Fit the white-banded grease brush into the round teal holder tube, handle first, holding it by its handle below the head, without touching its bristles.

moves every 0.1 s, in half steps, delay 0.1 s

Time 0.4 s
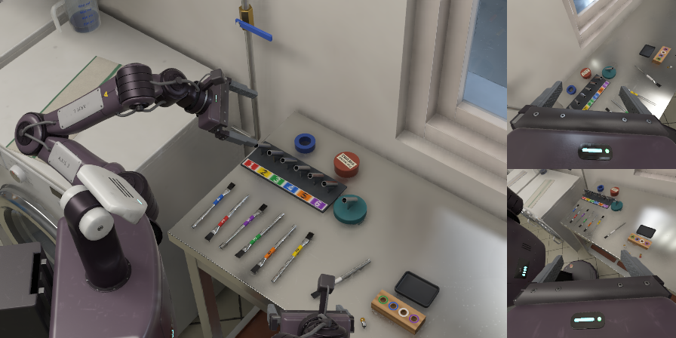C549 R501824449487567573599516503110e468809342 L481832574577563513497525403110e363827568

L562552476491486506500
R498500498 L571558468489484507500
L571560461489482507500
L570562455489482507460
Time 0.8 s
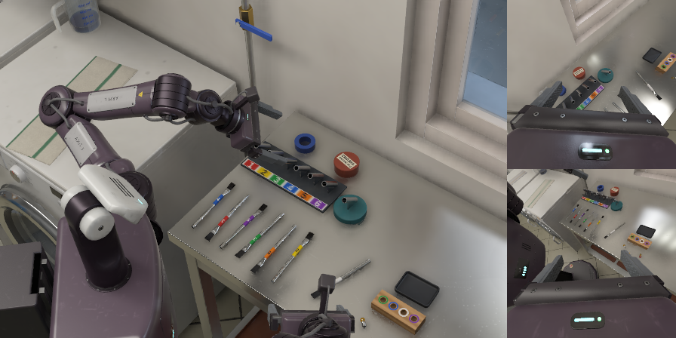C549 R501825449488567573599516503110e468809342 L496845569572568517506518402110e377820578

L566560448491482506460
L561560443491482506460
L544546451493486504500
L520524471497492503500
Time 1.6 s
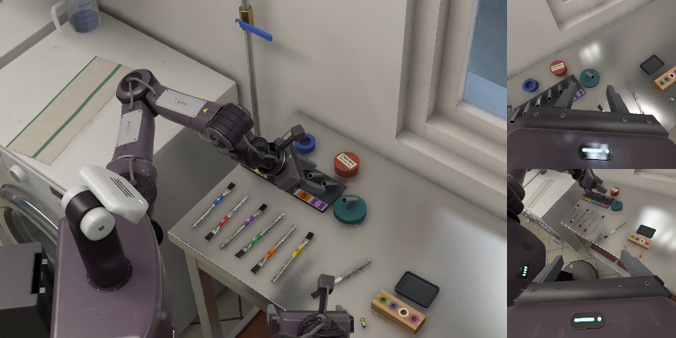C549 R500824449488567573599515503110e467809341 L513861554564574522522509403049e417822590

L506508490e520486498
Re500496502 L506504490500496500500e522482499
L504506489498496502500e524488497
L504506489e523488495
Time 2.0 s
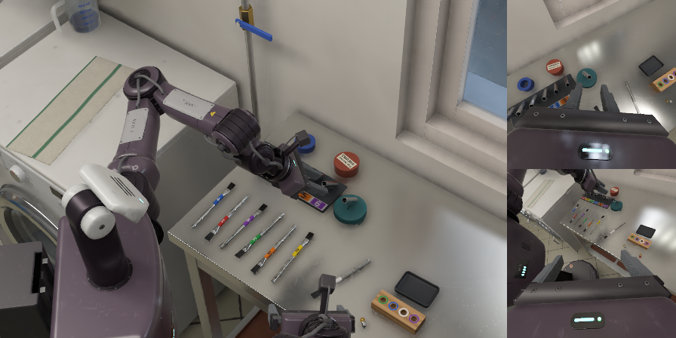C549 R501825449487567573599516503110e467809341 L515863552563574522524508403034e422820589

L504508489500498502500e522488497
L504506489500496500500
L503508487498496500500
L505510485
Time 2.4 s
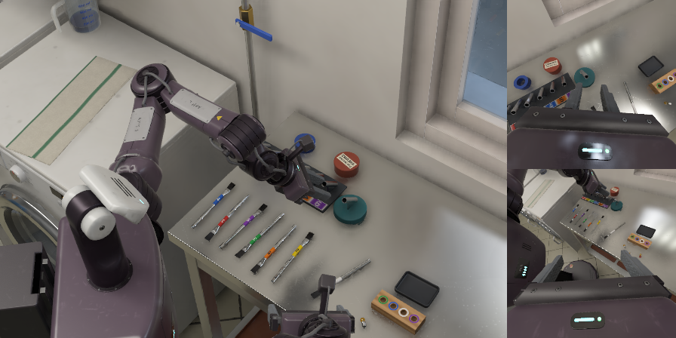C549 R501825449487567573599516503110e467809341 L516865549562575523527508404034e427818589

L513524456495492503500e564464483
L520542426493484506500e614436462
L516546410493480506500e632424439
L504546403491480506500e625422418
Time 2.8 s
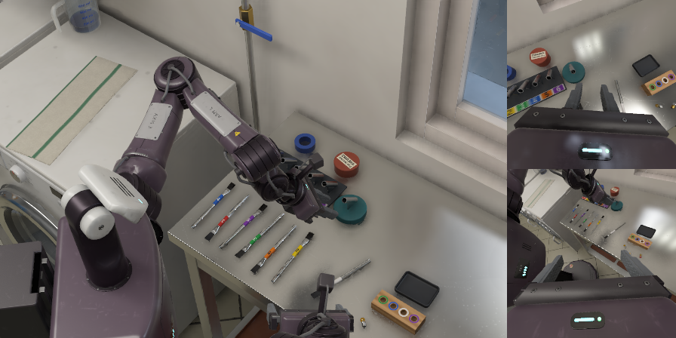C549 R501825450488567573599515503110e467809342 L519872538558578525534505406034e440811585

L492542403493480504500e613420401
L483540409493482504500e597426386
L482540422493482504500e576442392
L484542440495484503500e558462405
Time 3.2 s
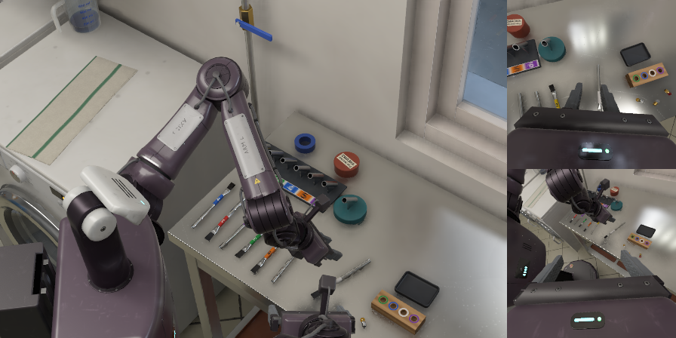C549 R501825449487567573599516503110e467809341 L518881518551581529547501412034e465794564

L490540463495490505500e535478430
L496534484497492503500e520486454
L497520497e511494477
hold
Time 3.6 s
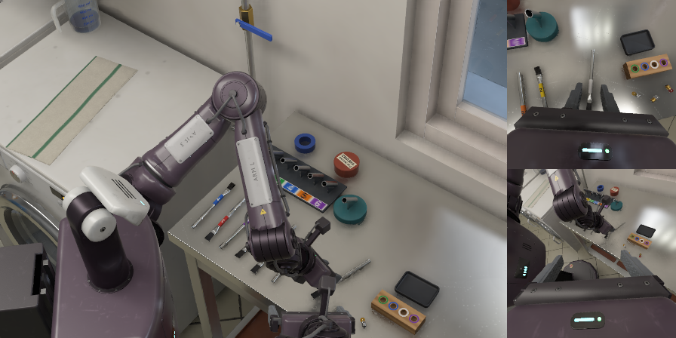C549 R501825449487567573599516503110e467809341 L517890511547583531554500416034e474787547

hold
hold
hold
hold
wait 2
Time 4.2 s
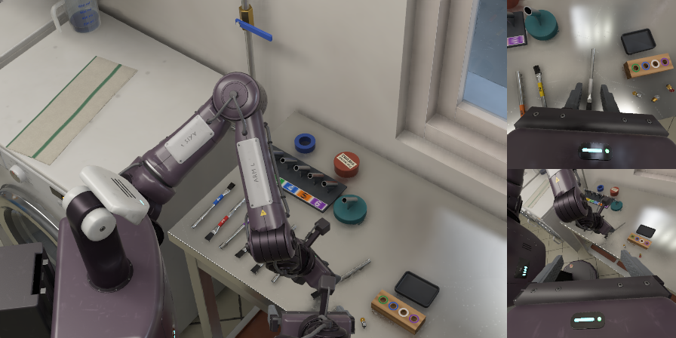C549 R501825449487567573599516503110e467809341 L517890511547583531554500416034e474787547

L497498503
hold
L498498500
hold
L500504502
L506514507
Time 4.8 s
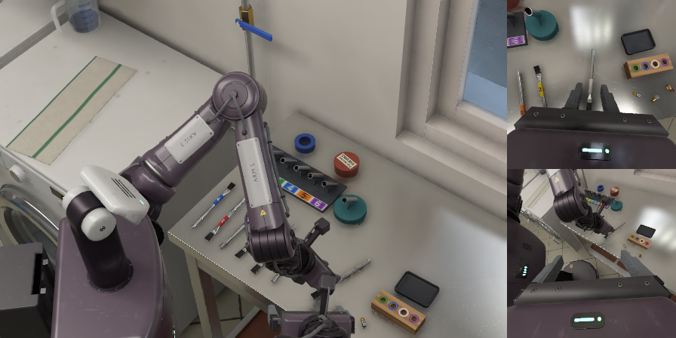C549 R501825449487567573599516503110e467809341 L517890511547583531554500416034e474787547

L513524511
L515532513
L515532513
L515530511498500500500
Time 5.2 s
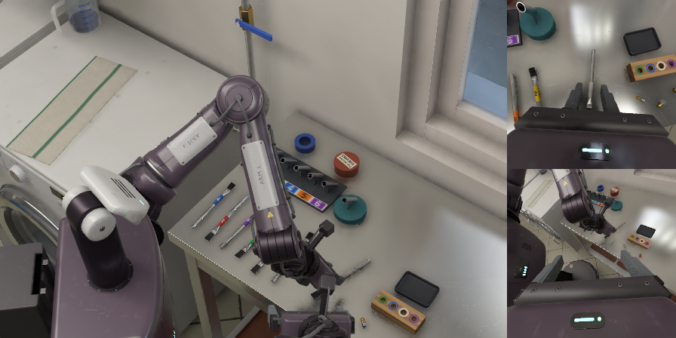C549 R501825449487567573599516503110e467809341 L519895513547583531554500416034e476790547

L512524509
L508518508
L505510505
hold
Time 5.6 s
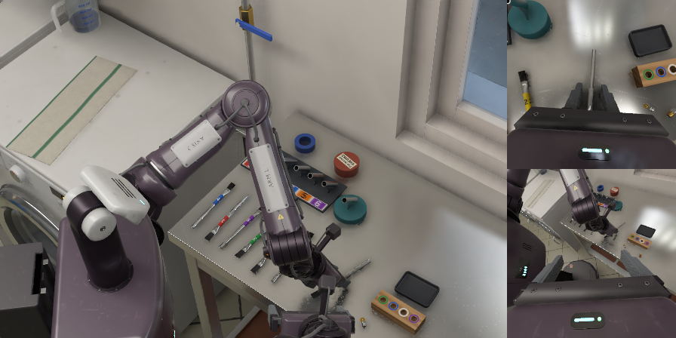C549 R501825449487567573599516503110e467809341 L523900515547583530554500416034e477794548

L498500502
L498500500500500500466
hold
hold
hold
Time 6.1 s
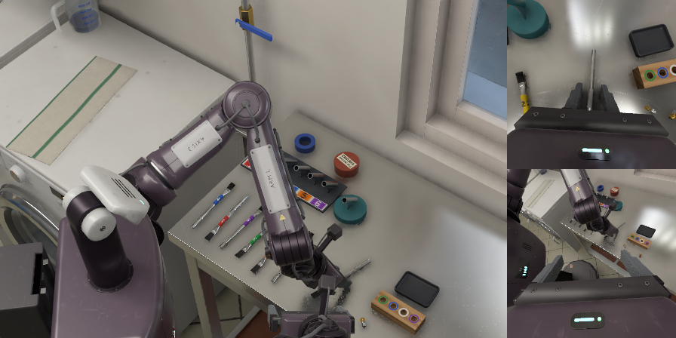C549 R501825449487567573599516503110e467809341 L523901515547583530554500416034e477795548

hold
hold
hold
hold
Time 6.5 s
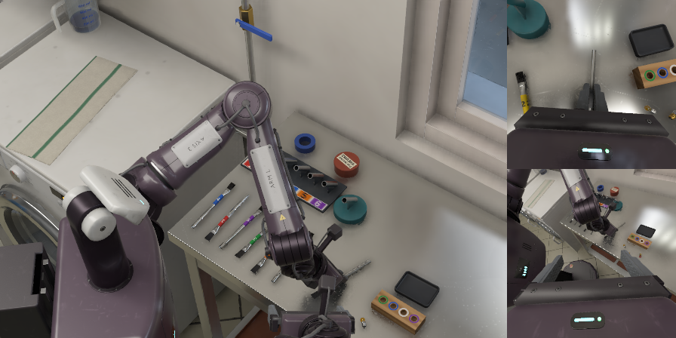C549 R501825449487567573599516503110e467809341 L523901515547583530554500416007e477795548

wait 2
L498484502
L497470503
L497456505494498499500e474474520
L495448507485494499500
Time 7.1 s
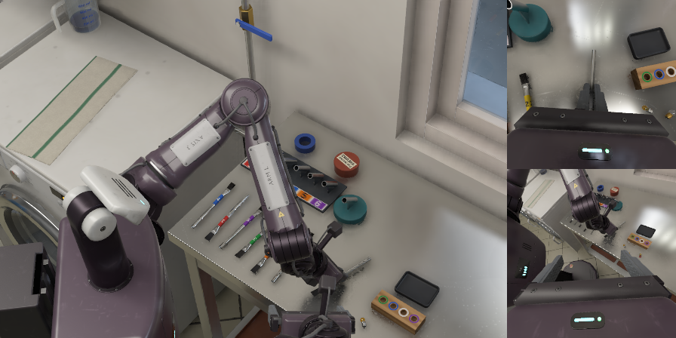C549 R501825449487567573599516503110e467809341 L523898516547583530554500416007e476793549

L495446513477490499500
L496448519473488500500e438506578
L495448524473488500500e433524583
L494452528473488500500
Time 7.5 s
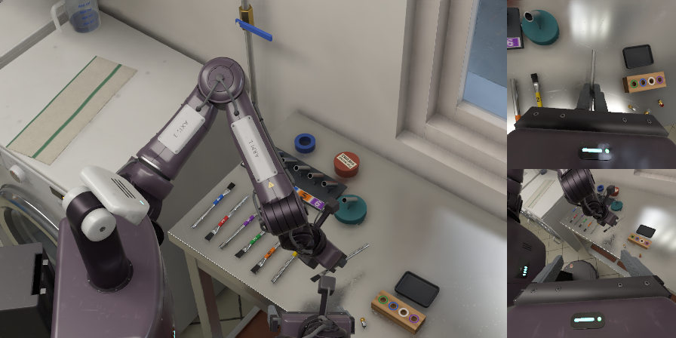C549 R501825449487567573599516503110e467809341 L523885519545587518561485422007e460791567

L495458532476488501500
L495462532478490501500
L493468532482492502500
L494476528488494503500
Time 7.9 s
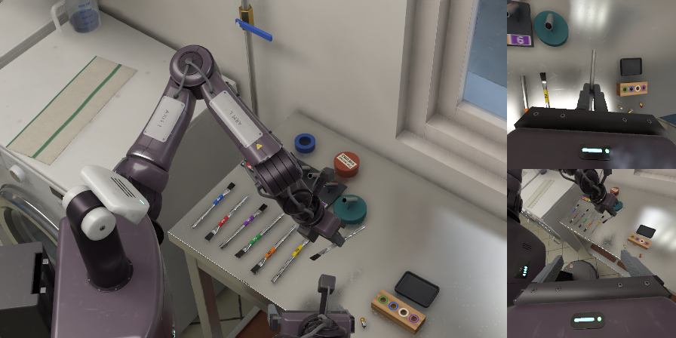C549 R501825449487567573599516503110e467809341 L522877525544590507566473430007e449795577

L496486517494496501500
hold
hold
L500498498
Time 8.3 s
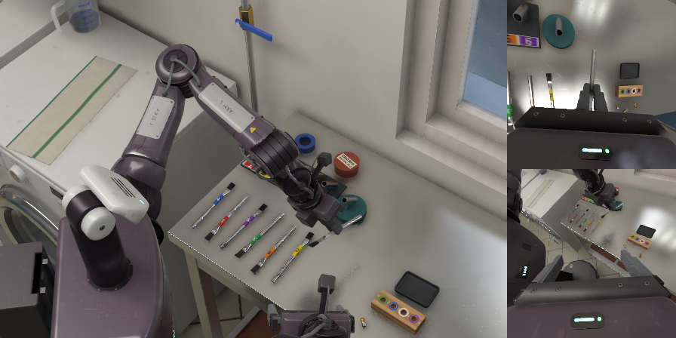C549 R501825449487567573599516503110e467809341 L521874529543590503569470434007e443798580

L498496500
L496492509494498499500
L494486518486494501500
L491482525480490504500
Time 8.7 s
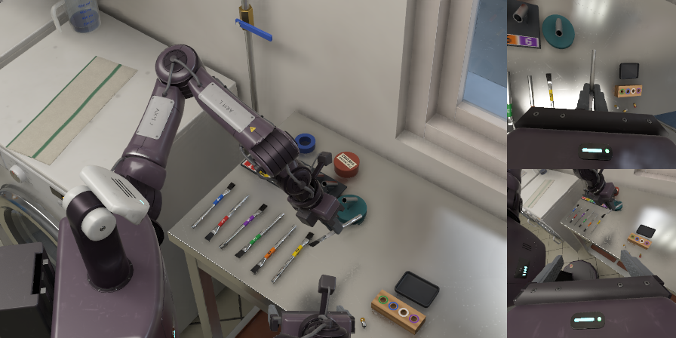C549 R501825449487567573599516503110e467809341 L521874529543590502569469435007e441799581

L489482525477488505500
L489482525473486506500
L489482525471486509500
L487484525469486509500
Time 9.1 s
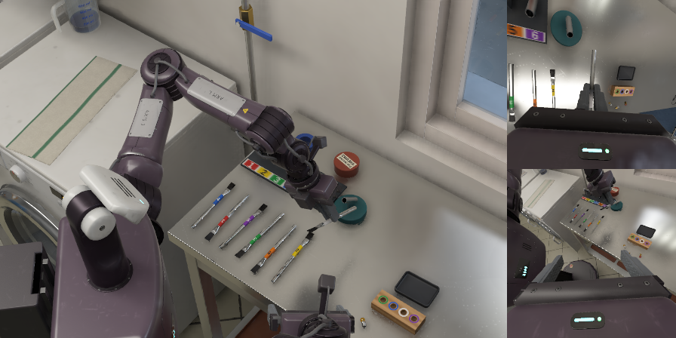C549 R501825449487567573599516503110e467809341 L519870535540591489576461447007e432806586

L487486525470484511500
L488492527472484513500
L490498529474486512500
L494504528477490509500
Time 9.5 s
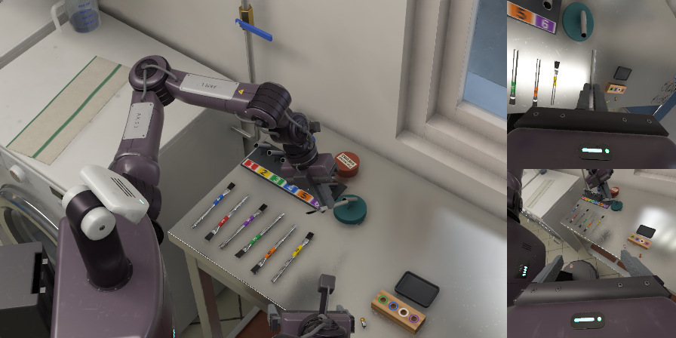C549 R501825449487567573599516503110e467809341 L517867541534590473584458466007e425812588

L499510525481492508500
L504516520
L507516515497498503500
L504508507
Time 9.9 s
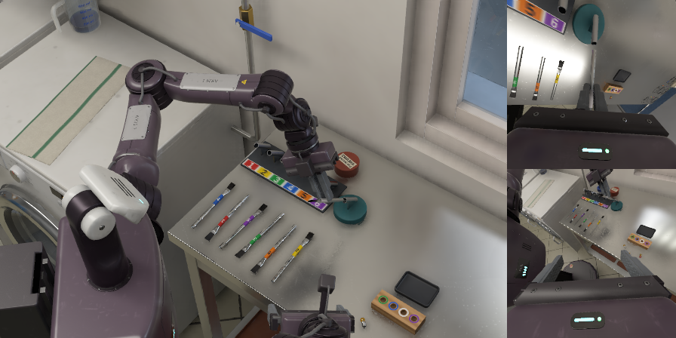C549 R501825449487567573599516503110e467809341 L517870547531588463588459477007e423815589

hold
hold
L498498498
hold
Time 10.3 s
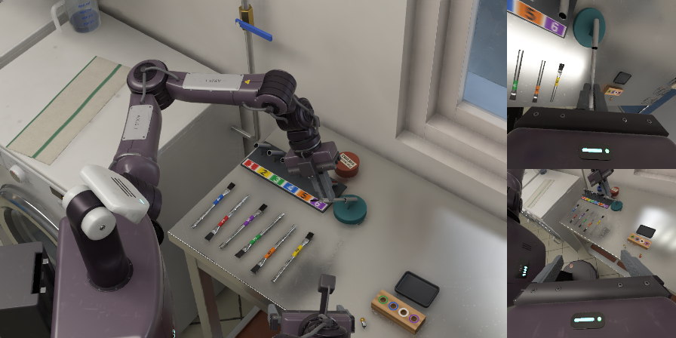C549 R501825449487567573599516503110e467809341 L518871548530588462589460477007e424815589

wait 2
L499498496
hold
L497498497
hold
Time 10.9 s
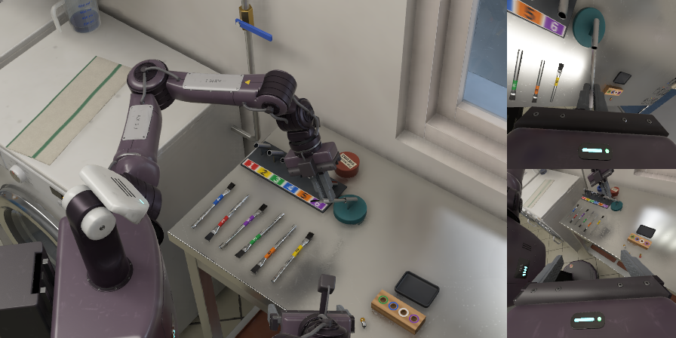C549 R501825449487567573599516503110e467809341 L518871547530588462589460477007e424815589

hold
L498498500500498498500
L498500502
L501502504
L503504503
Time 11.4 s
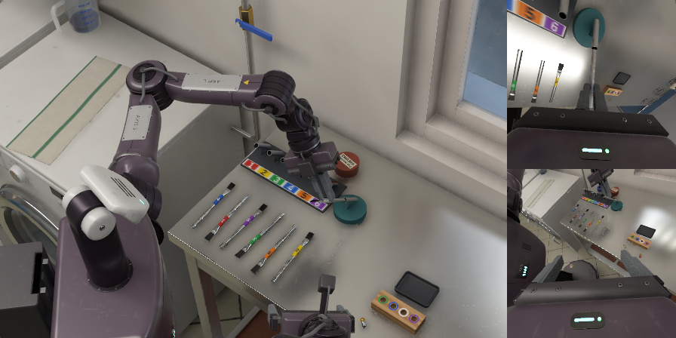C549 R501825449487567573599516503110e467809341 L518871548531587463588459478007e423816589

L503506503
L503508505
hold
hold
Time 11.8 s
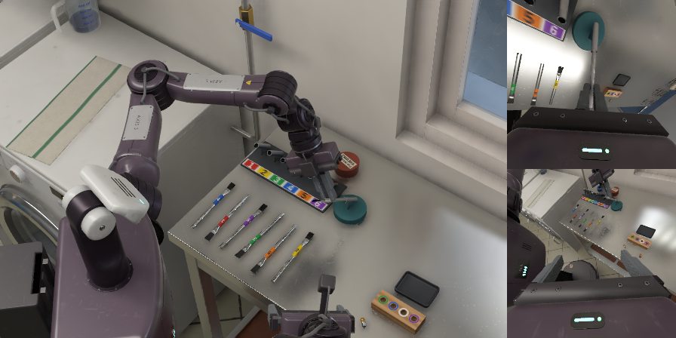C549 R501825449487567573599516503110e467809341 L519873549531587462589459478007e424815589

hold
hold
L503506505
L509516512
L514522515500502500500
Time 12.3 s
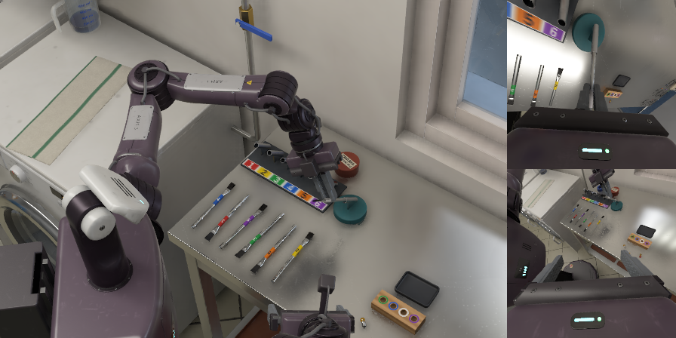C549 R501825449487567573599516503110e467809341 L520874550531587463589459478007e424815589

L517524519
L517526519500500500500
L512524518
L509516514
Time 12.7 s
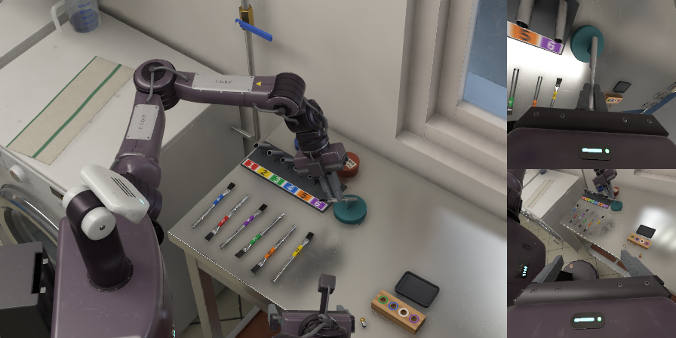C549 R501825449487567573599516503110e467809341 L524880554530587462589459477007e428814588

L506510509
L503504503
L500502502
hold
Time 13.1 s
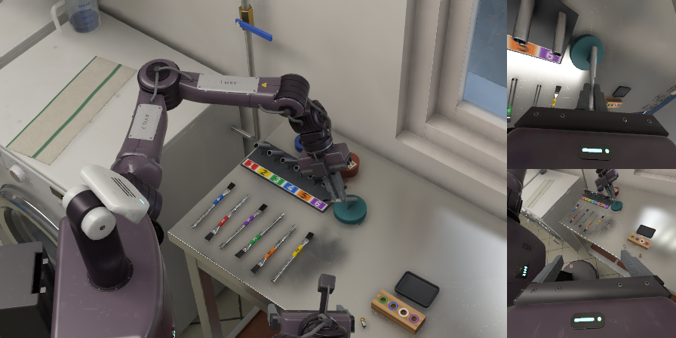C549 R501825449487567573599516503110e467809341 L525882557531587462588459478007e429814588

hold
L498500498500500500523
hold
hold
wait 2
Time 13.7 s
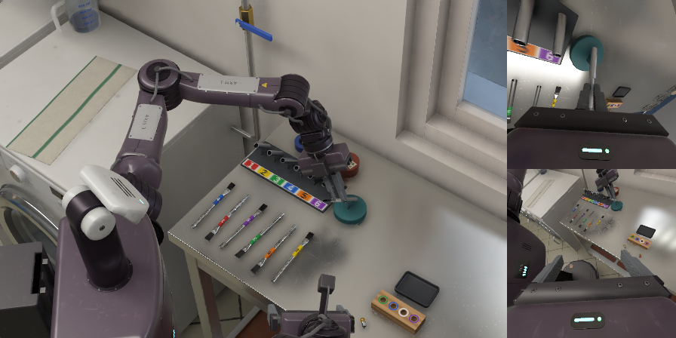C549 R501825449487567573599516503110e467809341 L525883557531587462588459478011e429814588

hold
L498494498
L495482503
L490468509
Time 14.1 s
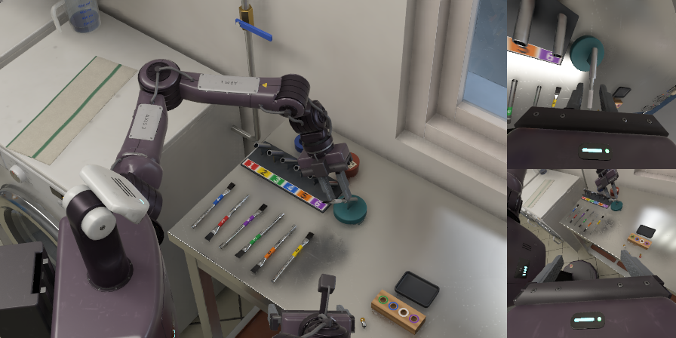C549 R501825449487567573599516503110e467809341 L525883557531587462589459478030e429814588

L485452514
L483440516
L485434516
L489432513
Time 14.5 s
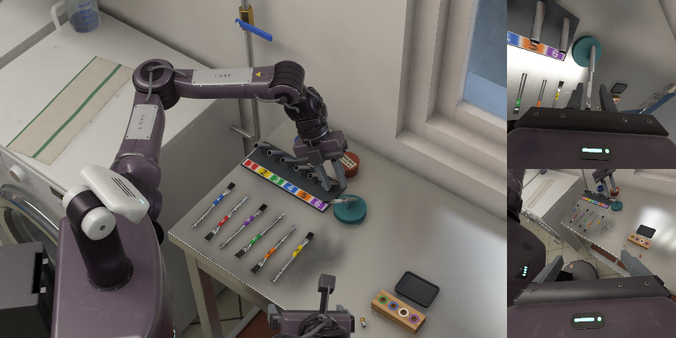C549 R501825449487567573599516503110e467809341 L523873560531587462588459478030e426814589

L490440509
L493452504
L496472501
L498490498
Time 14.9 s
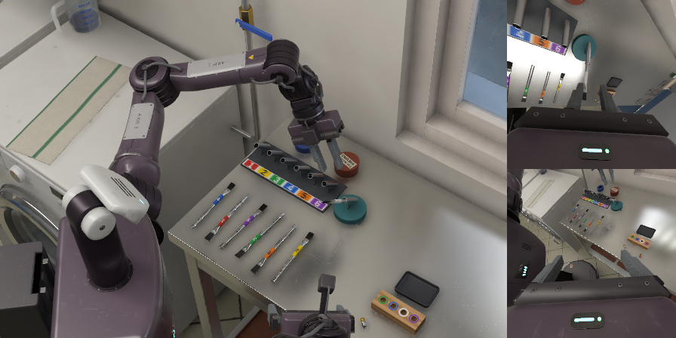C549 R501825449487567573599516503110e467809341 L521860562531587462588459478030e426812588

hold
hold
hold
hold
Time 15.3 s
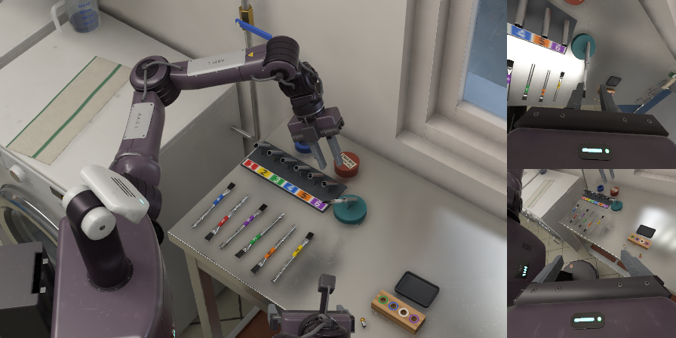C549 R501825449487567573599516503110e467809341 L521859562531587462588459478030e426812588

hold
hold
hold
hold
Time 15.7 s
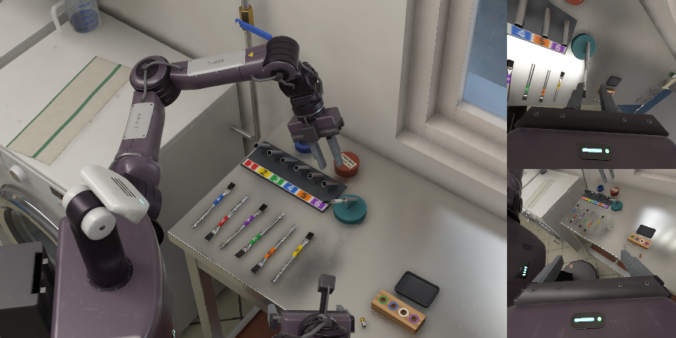C549 R501825449487567573599516503110e467809341 L521860562531587462588459478030e426812588

done
